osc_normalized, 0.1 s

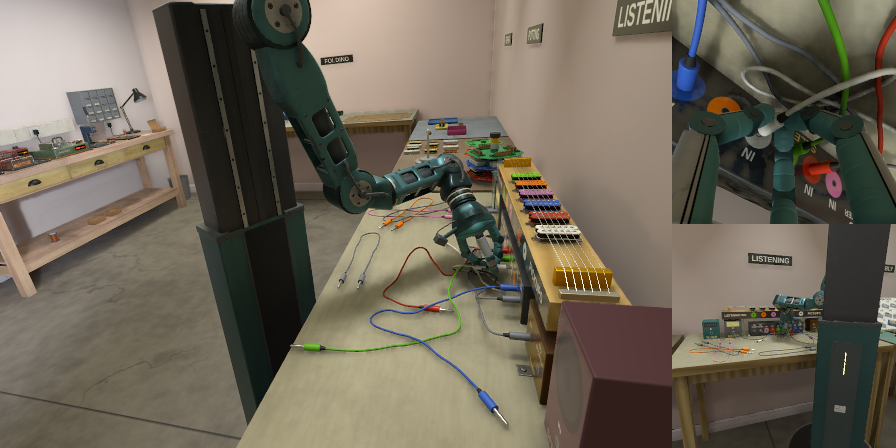R 298 358 43, 37 18 -91, -65 75 -12, 8, tips 0 -19 152, 7 4 149, -8 4 151. Base. Camera 675 -410 505, -71 59 -38, 67 74 -10

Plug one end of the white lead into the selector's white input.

[0.017, 0.011, -0.002, 0.000, 0.000, 0.000, 1.00, 0.000, 0.000, 0.000, 0.000, 0.000, 0.000, 0.000, 0.000, 0.000, 0.000, 0.000, 0.000]
